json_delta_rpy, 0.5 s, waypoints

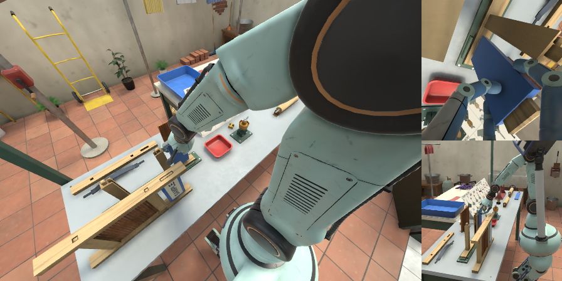R 383 32 1021, 42 1 -91, 91 0 42, 53, tips 0 8 137, 45 18 146, -45 18 146. Base. Head -41 52. Camera 30 161 1520, 47 -40 -79, -65 -76 0

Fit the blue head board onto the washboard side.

{"arm": {"position": {"x": 0.4, "y": -0.2, "z": -17.2}, "rotation": {"roll": -0.3, "pitch": -0.3, "yaw": 0.0}, "grip": 0.29, "thumb": {"thumb_x": 0.0, "thumb_y": 3.4, "thumb_z": -2.3}, "index": {"index_x": -32.0, "index_y": -8.2, "index_z": -7.1}, "middle": {"middle_x": 31.2, "middle_y": -9.2, "middle_z": -7.1}}, "base": {"forward": -0.1, "left": -0.1, "turn_left": 0.0}}
